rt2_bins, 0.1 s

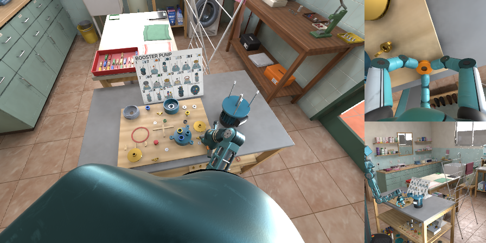R 414 79 11, 0 0 -100, -16 -99 0, 29, tips 0 -25 136, 18 11 135, -19 11 135. Base. Head 34 57. Camera 87 39 737, 45 31 -84, 56 -83 0

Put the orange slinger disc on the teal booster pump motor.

0 130 130 137 128 127 126 231 128 128 128 128 128 128 128 128 128 128 128 128 128 128
